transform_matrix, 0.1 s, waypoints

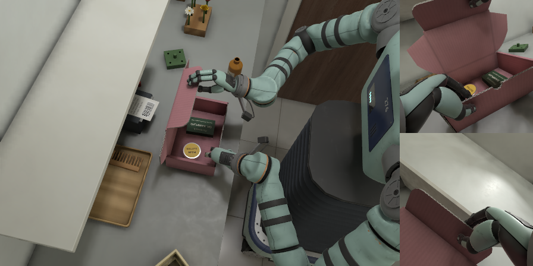R 536 -40 239, 91 21 -35, 36 0 93, 9, tips 15 35 101, 19 55 104, 9 57 106. L 432 59 63, 12 -45 -88, -99 -5 -11, 4, tips 12 -31 104, 18 -47 106, 2 -48 105. Base. Camera 444 496 982, 5 -47 -88, -98 -21 5
right matrix: -0.192 0.361 0.912 0.536 0.978 -0.003 0.208 -0.040 0.078 0.932 -0.353 0.239; gripper: 0.009; thumb: 0.015 0.035 0.101; index: 0.019 0.055 0.104; middle: 0.009 0.057 0.106
left matrix: 0.000 -0.993 0.118 0.432 -0.891 -0.054 -0.451 0.059 0.454 -0.106 -0.885 0.063; gripper: 0.004; thumb: 0.012 -0.031 0.104; index: 0.018 -0.047 0.106; middle: 0.002 -0.048 0.105
base: 0.000 0.000 0.000

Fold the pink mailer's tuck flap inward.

right matrix: -0.194 0.345 0.918 0.536 0.979 0.009 0.203 -0.040 0.062 0.939 -0.339 0.243; gripper: 0.027; thumb: 0.014 0.021 0.104; index: 0.019 0.064 0.105; middle: 0.008 0.063 0.105
left matrix: 0.000 -0.993 0.118 0.432 -0.891 -0.054 -0.451 0.060 0.454 -0.106 -0.885 0.065; gripper: 0.021; thumb: 0.012 -0.020 0.104; index: 0.018 -0.058 0.106; middle: 0.002 -0.058 0.105
base: 0.000 0.000 0.001
